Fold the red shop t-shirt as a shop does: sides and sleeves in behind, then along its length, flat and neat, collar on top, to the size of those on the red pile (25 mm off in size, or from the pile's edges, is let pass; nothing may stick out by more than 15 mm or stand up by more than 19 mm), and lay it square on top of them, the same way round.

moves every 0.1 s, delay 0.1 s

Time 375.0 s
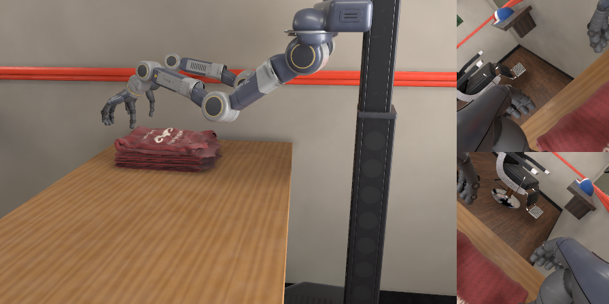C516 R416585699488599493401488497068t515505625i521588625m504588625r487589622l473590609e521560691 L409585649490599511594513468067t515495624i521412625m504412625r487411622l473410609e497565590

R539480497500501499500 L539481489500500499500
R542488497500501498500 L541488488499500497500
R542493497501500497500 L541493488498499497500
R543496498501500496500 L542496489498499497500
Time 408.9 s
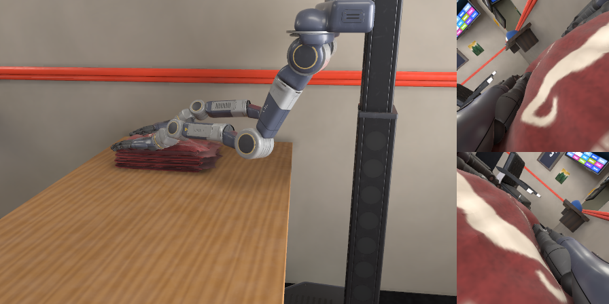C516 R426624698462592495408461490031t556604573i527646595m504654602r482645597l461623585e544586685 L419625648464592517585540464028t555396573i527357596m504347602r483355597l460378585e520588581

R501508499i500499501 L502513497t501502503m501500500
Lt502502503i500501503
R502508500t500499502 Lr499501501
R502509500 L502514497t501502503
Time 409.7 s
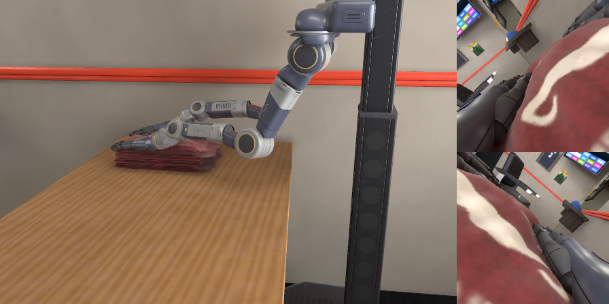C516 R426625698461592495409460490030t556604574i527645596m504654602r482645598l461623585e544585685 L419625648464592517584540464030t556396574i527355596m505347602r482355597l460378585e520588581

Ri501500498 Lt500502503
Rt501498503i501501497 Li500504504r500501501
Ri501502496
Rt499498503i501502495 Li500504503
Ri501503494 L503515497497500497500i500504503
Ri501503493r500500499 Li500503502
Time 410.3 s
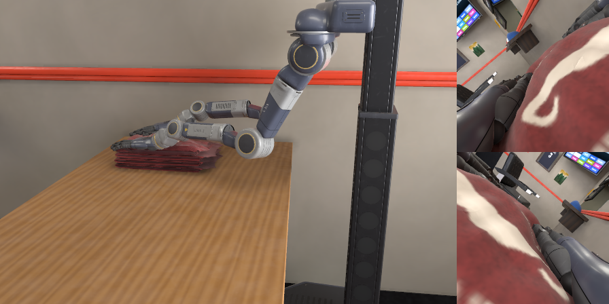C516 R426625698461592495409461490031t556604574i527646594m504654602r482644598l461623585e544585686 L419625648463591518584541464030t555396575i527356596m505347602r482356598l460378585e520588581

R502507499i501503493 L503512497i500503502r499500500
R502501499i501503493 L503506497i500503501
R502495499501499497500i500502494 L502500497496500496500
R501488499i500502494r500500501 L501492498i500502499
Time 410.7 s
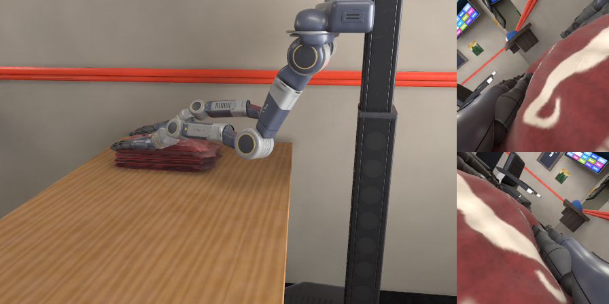C516 R426624698463593495408463489033t556603575i528649589m504654602r482644597l461623585e544586686 L419624648466593516585538464029t556397575i527358597m505347602r482356598l460378585e520588580

R501481499i499499501 L501484499497499498500r500499500
R501476499501499499500t500500501i499495508 L501478499497499498500i500501500
R501475500501499498500t500501499i499494510 L501475500498500498500t500499499i500500502r501500500
R501474500501500498500t500502498i500496506 L501474500498500498500t500498498r501500499
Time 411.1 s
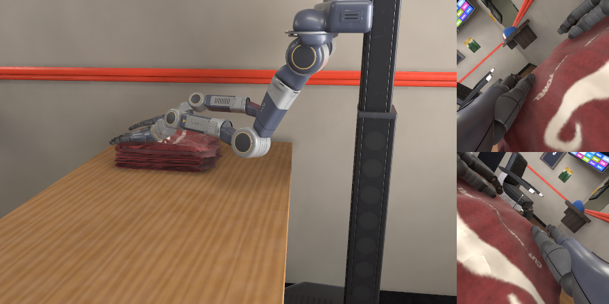C516 R426615698465594496407465488032t556602577i527645594m504654602r482644598l461623585e543585686 L419616647469594512587534463030t556398577i527358597m505347602r482355598l460378585e518587581

R502475499500500497500i500498502 L502475500498500498500i500500502r500500499
R504475499500500497500i500499501 L504475499499500497500i500499500r500500499
R506476500501500497500 L505475498499500497500
R507477499501500497500 L506477497499500497500i500499499r500500501
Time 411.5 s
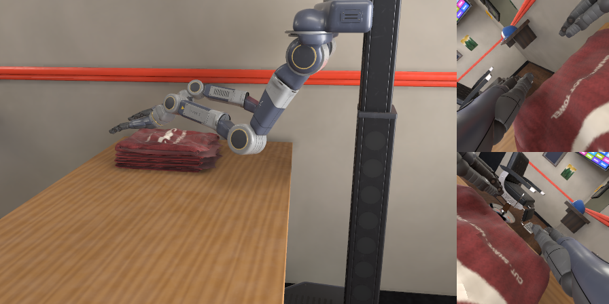C516 R428604698470595496406469488030t556604575i527643597m504654602r482644598l461623585e541583687 L420606647472596510588529462029t556396575i527357597m505347602r482355597l460378585e515585582

R507479499500500497500 L507479497499500497500
R507481500500500497500 L507480497499500497500
R507484500500500497500 L507484497499500498500
R506487499 L506487498499500498500
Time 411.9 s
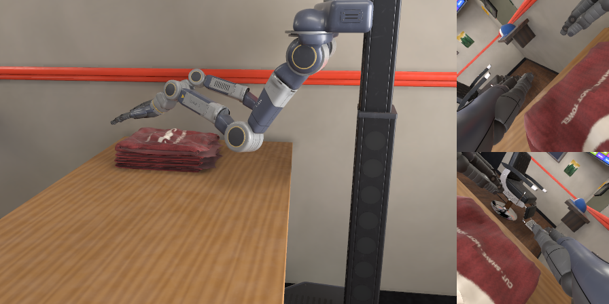C516 R431596698474596496404474488030t556604575i527643597m504654602r482644598l461623585e539581688 L423597646476597509589525462029t556396575i527357597m505347602r482355598l460378585e513584582

R504492499 L504492498
L502496499
hold
hold
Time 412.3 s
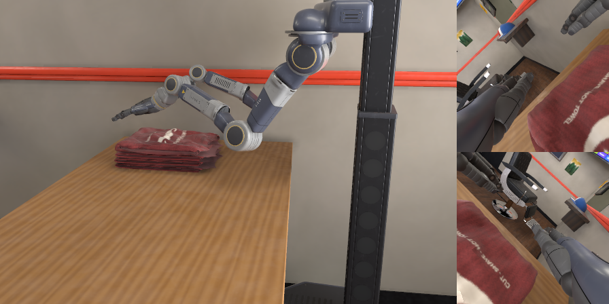C516 R432594698474597496404474488030t556604575i527643597m504654602r482644598l461623585e539581689 L424595646478597508589524462029t556396575i527357597m505347602r482355598l460378585e512583583

L504503500
L508507500501499501500
L510510501
L511511501501498501500
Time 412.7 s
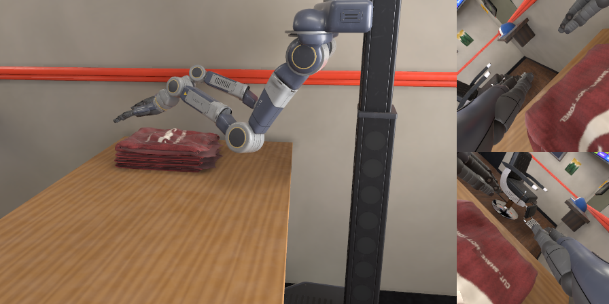C516 R432594698474597496404474488030t556604575i527643597m504654602r482644598l461623585e539581689 L426598646477597509589525463029t556396575i527357597m505347602r482355598l460378585e515585582

L511513501501498502500
L511515500501498502500
L509517500501498502500
L507518500501498501500
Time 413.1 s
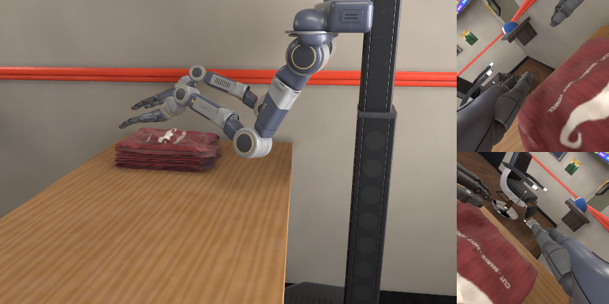C516 R432594698474597496404474488030t556604575i527643597m504654602r482644598l461623585e539581689 L430605646474596510590528466029t556396575i527357597m505347602r482355598l460378585e521589581

L505518500501498501500
L503518500500498501500
L501518500500499501500
L500518500
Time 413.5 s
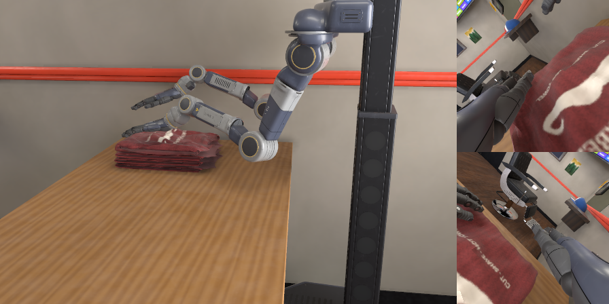C516 R432594698474597496404474488030t556604575i527643597m504654602r482644598l461623585e539581689 L431613647472596509590529468029t556396575i527357597m505347602r482355598l460378585e524591580

L499516499
L498514499
L498511499
L499509500
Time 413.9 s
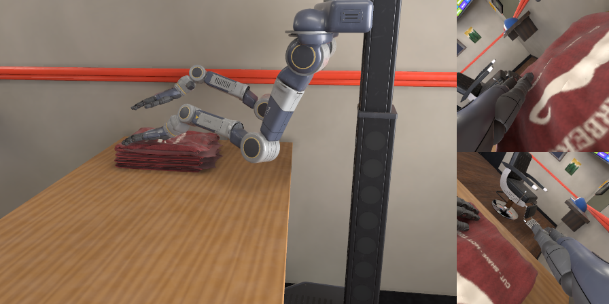C516 R432594698474597496404474488030t556604575i527643597m504654602r482644598l461623585e539581689 L430619647472596510590529468029t556396575i527357597m505347601r482355598l460378585e525591580

L500505500m499500501
hold
Lr500501500
hold
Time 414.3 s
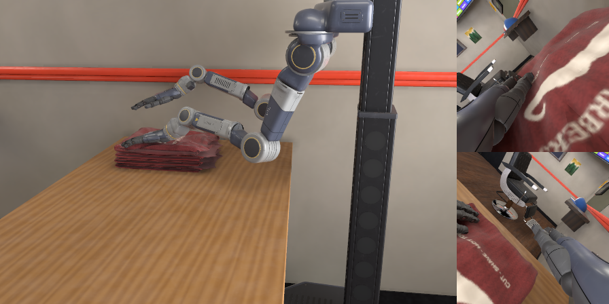C516 R432594698474597496404474488030t556604575i527643597m504654602r482644598l461623585e539581689 L430620647472595510590530468030t556396575i527356597m504346601r482355597l460378585e525591580

hold
L501502499
L501505499r500501501
L501507499
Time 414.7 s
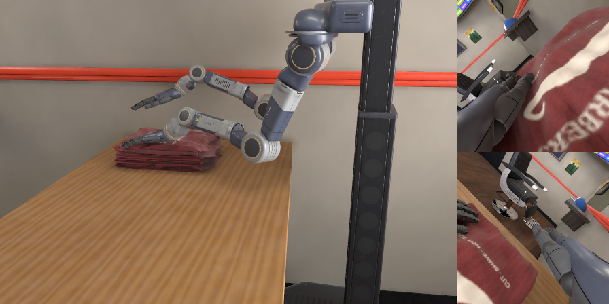C516 R432594698474597496404474488030t556604575i527643597m504654602r482644598l461623585e539581689 L430621647471595510590530468030t556396575i527356596m504346601r482354596l460377585e525591580

L502508498
L502508498m499502503r500502503
L502508498i500502502
L502508499m499504505r500503504
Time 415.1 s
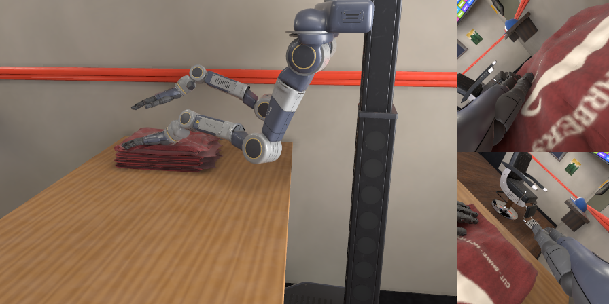C516 R432594698474597496404474488030t556604575i527643597m504654602r482644598l461623585e539581689 L430622647470595510589532468032t556396575i527355594m504344599r483353595l460377585e526592579

L502508499i500503504m500503504r500504505
L502509498r500504505
L502510498i500504505m500504504r500505505
Lr500505506l501500501
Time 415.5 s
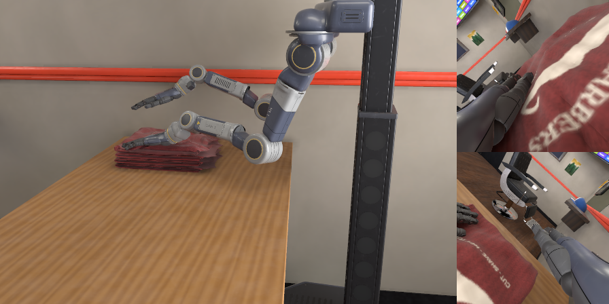C516 R432594698474597496404474488030t556604575i527643597m504654602r482644598l461623585e539581689 L430623647469594511589533469032t556396574i527355595m504344599r483354595l460377584e527592579

L503510498i500505506m499505505r500505506
L503511498m499507508r500505506
L503511498i500506506m500508508r500506507
L503511498m500508509l500501501
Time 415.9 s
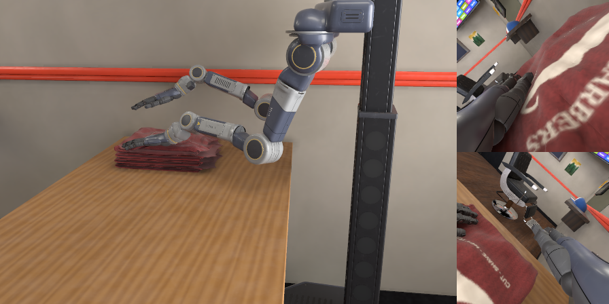C516 R432594698474597496404474488030t556604575i527643597m504654602r482644598l461623585e539581689 L430623647468594511589534469031t555396574i527355595m504345599r482354596l460377585e527592579

L503512498i501506506m500508509r500506507
Li501506507m500508509r500506507
L504513498r500507507
Lm499509509
hold
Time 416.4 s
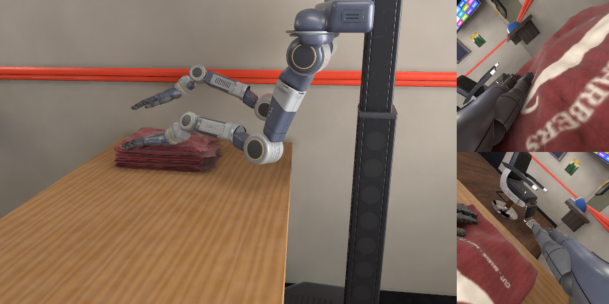C516 R432594698474597496404474488030t556604575i527643597m504654602r482644598l461623585e539581689 L430623647467594511588535469030t555396574i527356596m504346600r482355597l460377585e527592579

Li500506507m499509509
hold
Lm500509510
Li501507506
L504512497
L504507497498499493500
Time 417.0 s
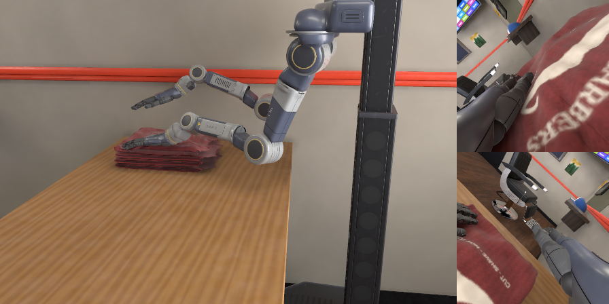C516 R432594698474597496404474488030t556604575i527643597m504654602r482644598l461623585e539581689 L430623647467594511588535469030t555396574i527357597m504346601r482355597l460377585e527592579

L503501498497499492500
L502494498497500492500t500500499i500505506
R501499499 L502488498498500492500t500499500i500505506r499505505
L501483499498499493500i500503504r499503503l500500499
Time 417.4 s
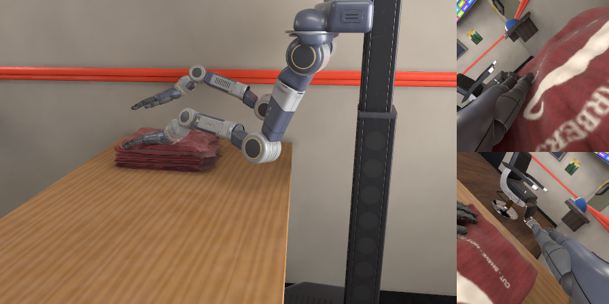C516 R432594698474597496404474488030t556604575i527643597m504654602r482644598l461623585e539581689 L430619647474596509591528468026t556396574i527361601m505350606r483359602l460378586e524591580

L500477499499500495500i500501501r499501501
L500474498499501496500t500501500i500498498m499501501r500498498
L501473496499501497500t501500500i500495495m500495495r500495495l500499500
L503474495500501498500t500500501i500495495m500493493l500500501
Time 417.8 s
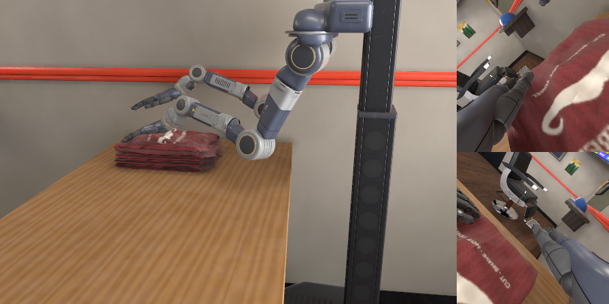C516 R432594698474597496404474488030t556604575i527643597m504654602r482644598l461623585e539581689 L431610646479597507592522467024t555396574i527361601m504354610r482359602l460378585e520588582

L504475493500501498500m500494493l500500501
L505478492499501498500t499500500
L505480492
L504484493500501499500l500499499
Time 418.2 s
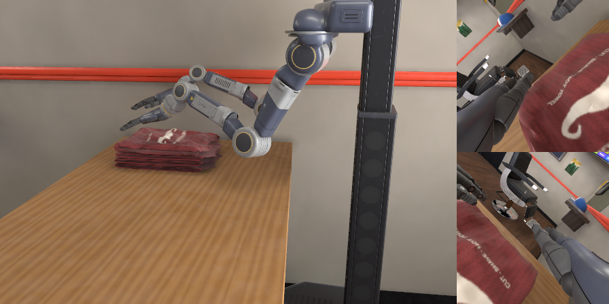C516 R432594698474597496404474488030t556604575i527643597m504654602r482644598l461623585e539581689 L432600643482598507592520466029t555396575i527357597m504347602r482356598l460377585e518587582

L504488494500501499500
L502493496l500499498
hold
hold
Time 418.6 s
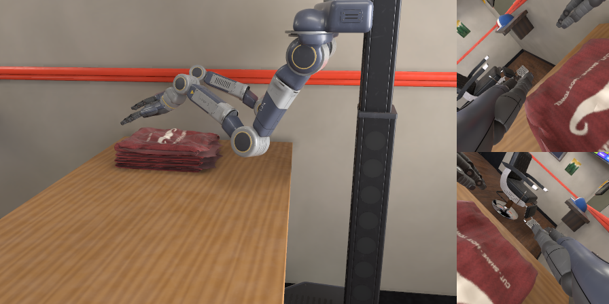C516 R432594698474597496404474488030t556604575i527643597m504654602r482644598l461623585e539581689 L433596641483598507592519465030t555396574i527357597m504347602r482356598l461377586e518587581

Ll499499499
hold
R502500499 L502500500
R506502497 L502502503500500501500l500499498
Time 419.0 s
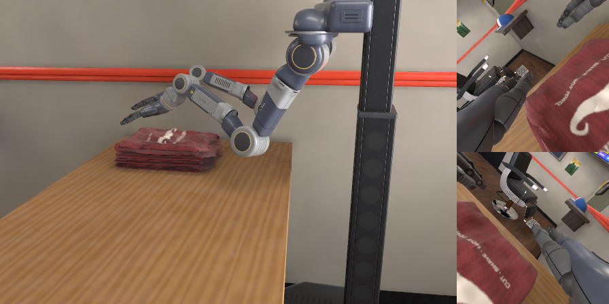C516 R432594698474597496404474488030t556604575i527643597m504654602r482644598l461623585e539581689 L433596641483598507592519465030t555396574i527357597m504347602r482356598l460377585e518587581

R510505495 L502505506500499502500
R513509494500499501500 L502507507501499503500
R514511494500499502500 L501509508501499503500l500499499
R515513493500499502500 L502512509501499504500
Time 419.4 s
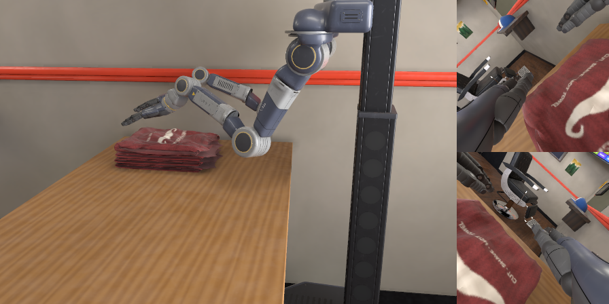C516 R437598695473596496405473487030t556604575i527643597m504654602r482644598l461623585e545586687 L433599645479597508592522466030t555396574i527357597m504347602r482356598l460378586e519588582

R515515493500499502500 L502514509502499504500l500498498
R513516494500499502500 L502515508502499504500l500498498
R511517495500499502500 L502515506501499505500
R508519496500499502500 L502517504501500505500
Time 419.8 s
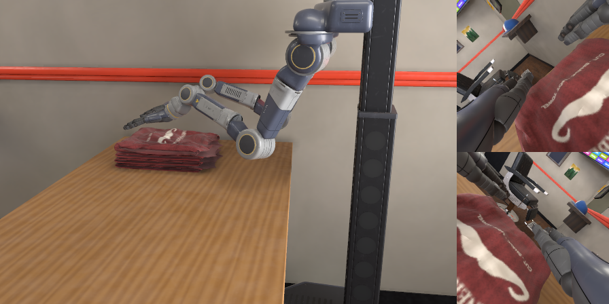C516 R441604693470595496406470486030t556604575i527643597m504654602r482644598l461623585e552590684 L434605648474596509591528468030t556396574i527357597m504347602r482356598l460376584e523590581

R505519498500499502500 L501518501501500504500
R502519499 L501518500501499502500l500501501
R501519500 L501518499
R501518500 L501517498l500501501
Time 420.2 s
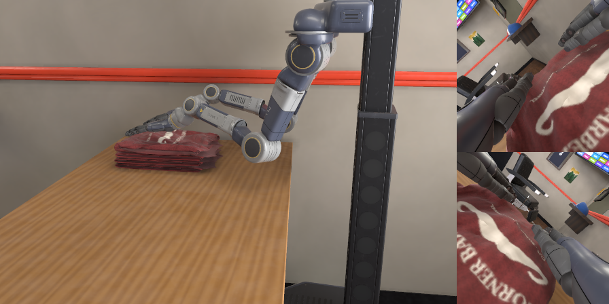C516 R443614693468595496406468485030t556604575i527643597m504654602r482644598l461623585e556592682 L434614649469595510589532469030t556396574i527357597m504347602r482356598l460376585e527592580

R501516499 L501515498
R501514499 L500513498
R501511499 L501511498
R501505500 L501505499
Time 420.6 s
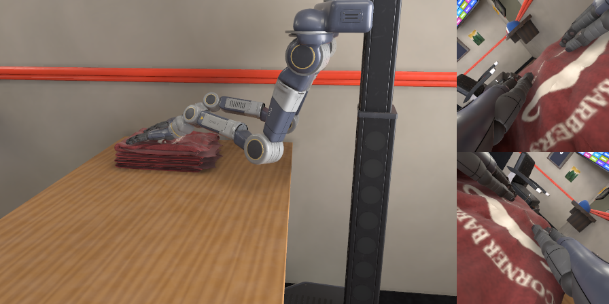C516 R443620693468595495406468485030t556604575i527643597m504654602r482644598l461623585e557593682 L433620648469595510589532469030t556396574i527357597m504347602r482355598l460377585e528592580

hold
hold
hold
R501500499 Lm500500501r501500500
Rm500499501r500500499
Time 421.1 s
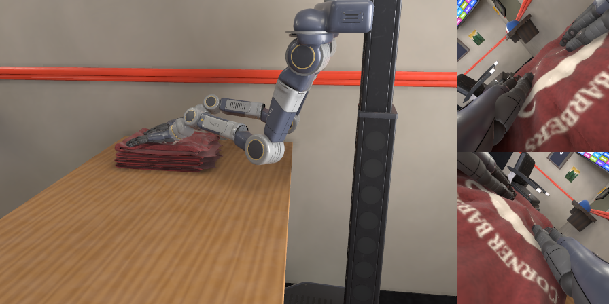C516 R443621693468595495407468485030t556604575i527644596m504654601r482645598l461623585e557593682 L434620648469595510589533469030t556396574i527356597m504346601r482355597l460377585e528592580

L501501499
R501501500 L501502499m501502502
R501502500r500500501 L501503499
L501503499
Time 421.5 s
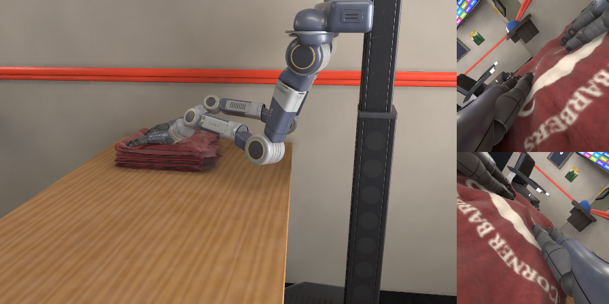C516 R443621693468595495407468485030t556604575i527644596m504654601r482645596l461623585e557593682 L434621648469594510589533469030t556396574i527356597m505346602r483355597l460377585e528593579

L501503499
R501501499i500499502 L501503500m500502502r499501501
R501502499m500498502r500499501
L501502499i499501500
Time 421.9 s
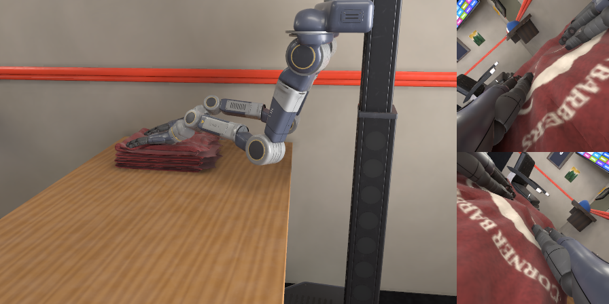C516 R443621693468595495407467485030t556604575i527644596m504654601r482645597l461623585e557593682 L434622648468594510589533469030t555396574i527356597m505346601r482355597l460377585e529593579

L501503499m500503503
Lm500503504
Rr500499502
Ri499499501 Lr500502502
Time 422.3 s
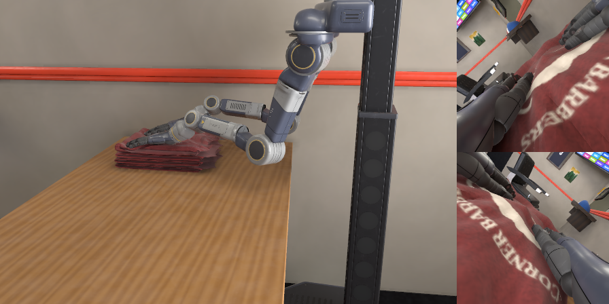C516 R443621693467594495407467485030t556604575i527644597m504654601r482646597l461623585e557593682 L434622648468594510589534469030t555396574i527357596m505345601r482354596l460377585e529593579

Ri499499500 Lm500504504
R501502500500500499500i500499500m500498503 L501502499m500504504
Ri500499499 L501503498i500500501m500504504r500502502
Ri500498499r500499500 L501503497
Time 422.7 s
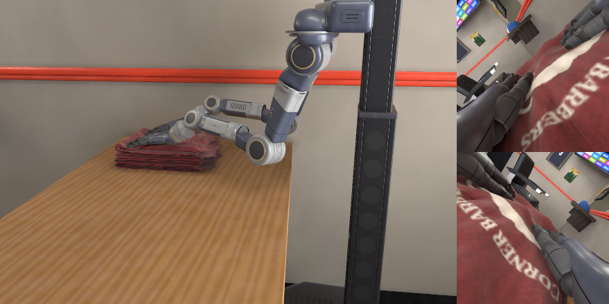C516 R443621693467594495407467485029t556604575i527643598m504654602r482645598l461623585e558593682 L434622648468594510589534469030t555396574i527356596m505346601r483355597l460377585e529593579

L501503496m499504505
Ri500500497r500499499 L501503496
R501502501i500500498r500500497 L501504496i499501501r499502503
Ri500499500r500499499 L501504495m499505506
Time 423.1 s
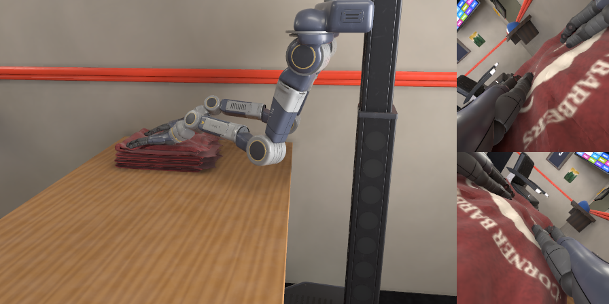C516 R443622693467594495407467485030t556604575i527643594m505654602r482645598l461623585e558593682 L434622648468594511589534469030t556396574i527356596m505346601r483355597l460377585e529593579

R501502500i500500501r500500497 L501504495
R501502500i500500501m499497502 L501504495
Ri500499502r500500499 L501505495i499501502m498506506
R501502501i500498503r500501500 L501505494m497506506
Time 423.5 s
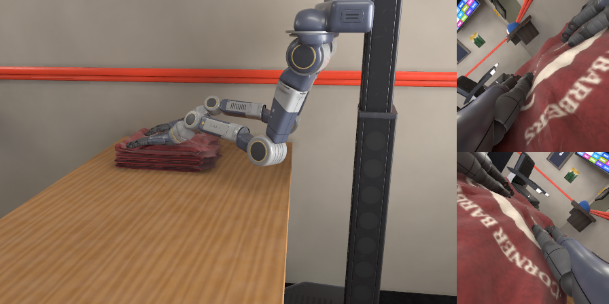C516 R443622693467594495407467485030t556604575i527644594m505654601r482645595l461623585e558593682 L434622647467594511588534468030t556396574i527356596m506346602r483355598l460377585e530593578

Ri500498504 L501505494
R501502501i499497505m499496504r500500501 L500505494
Ri499498504r500497504 L500505494i499502501m496506506
R500503500t500500499i499499502m499497504 Lr498502502
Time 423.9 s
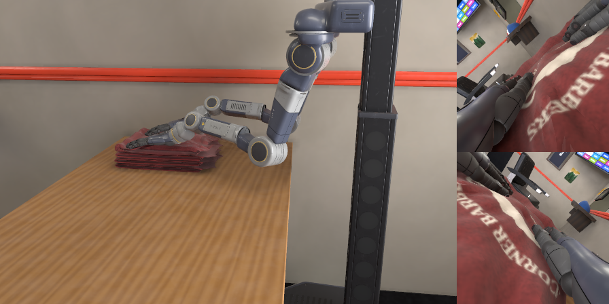C516 R443622693467594495407467485030t556604575i527644596m505653601r483646596l461623585e558593682 L434622646467594511588535468030t556396574i527356597m506346602r483355598l460377585e530593578

R500503500m499497505 Li498501500
Ri499498502r500498503 Li498502500
Lm496505505
Rt500500501m498496504 Li498501498r499501501
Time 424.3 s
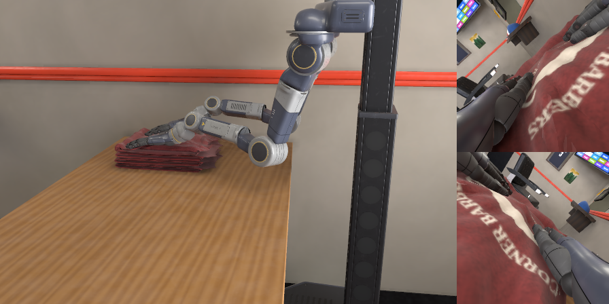C516 R443622693467594495407466485030t556604574i527644596m505654602r483645597l461623585e558593682 L434622646467594511588535468029t556396574i527357597m505347602r482356598l460377585e530593578

hold
R501501500i499498503 L500503496i499500500
R501496500m498497503 L500498496r500502501
R500490500r499499501 L500492496500498496500
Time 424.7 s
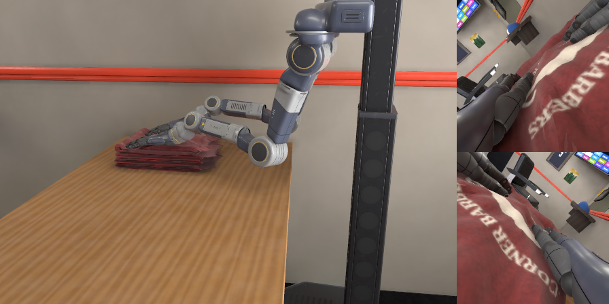C516 R443621693467594495407467484029t556604575i527643597m504653603r483644598l461623585e558593682 L434622645468594511588534468029t556396574i526356595m504347602r482356598l460377585e530593578

R500484500499501498500t501500500i499499501 L500485497i500501503r500501501
R500479500500501498500i500501498r500501500 L500480498500498497500
R500475500500501498500m501501498r500501499 L500476499500498497500i501500501m499501501r500499500
R501474499500501498500t498501500i501501498m501503497 L501474500m502497497r500499499
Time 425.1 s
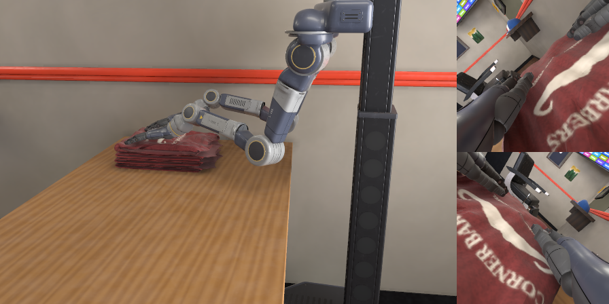C516 R443613693470595495406469486028t557604575i526643597m503650605r482644598l461623585e555592683 L433614644472595510591530470027t556396574i526357597m501352607r482356599l460377585e527592579

R501474499500501498500t499500500 L501474499500500497500m503495496
R502473499500500497500r500501499 L502473497499500496500m503496496
R504473500501499496500 L504473495499500497500
R505474500501500496500 L506474494499500497500m501498498
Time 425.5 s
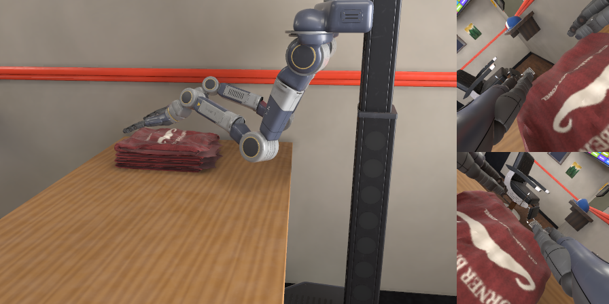C516 R444602693474596496405474486030t555604575i527643597m504653602r482645597l461623585e551590685 L434603644476597509592526470029t556396574i527357597m504348605r482356598l460377585e523590581

R506475500501500497500 L506475493499500496500m500497497
R507477500500500497500 L506476492499500497500
R507479500500500497500 L507479492499500497500m500498497
R506482500501500497500 L507482493499500497500m500499499
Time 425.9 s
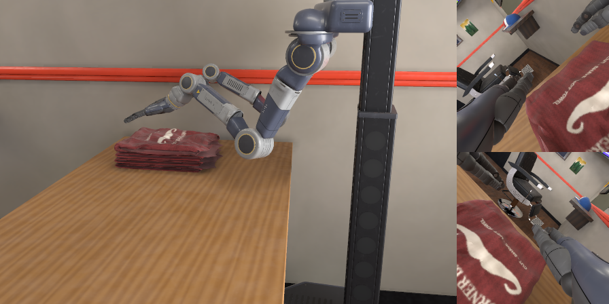C516 R447592694479598496403478486030t556604575i527643597m504653602r482645597l461623585e547587686 L437593640481598507593521470030t556396574i527357597m504346601r482356598l460377585e520588582

R505485500 L506485494499500498500m500501500
R505489500500500498500 L505489495
Lm500501501
L502498499
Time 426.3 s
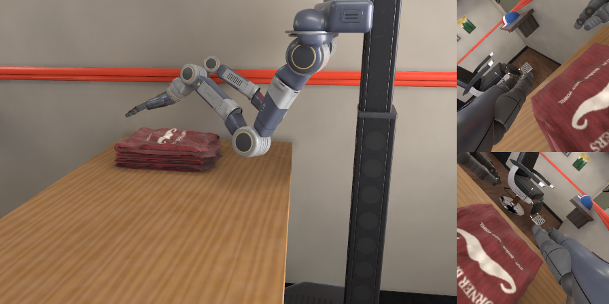C516 R448587694481598497403481486030t556604575i527643597m504653602r482645597l461623585e545586688 L439588638482598506593519469030t556396574i527357597m504346601r482356598l460377585e518587582

R501500499
hold
R503498499 L503499499500500499500
R507496499 L507496499
R512494499 L512493498
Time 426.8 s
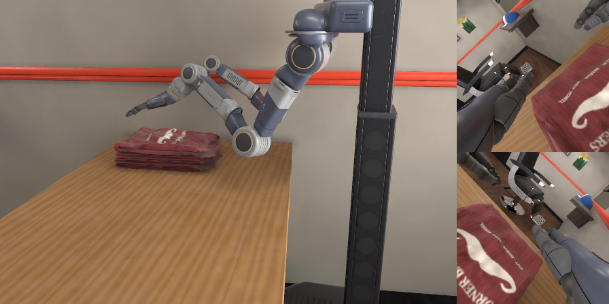C516 R450587694481598497403481486030t556604575i527643597m504653602r482645597l461623585e545586688 L440587638483598506594518469030t556396574i527357597m504346602r482356598l460377585e519587582

R516492499 L516491498
R519489499500501499500 L519490497
R521488498 L522489497499500499500
R523488498500501499500 L523488496
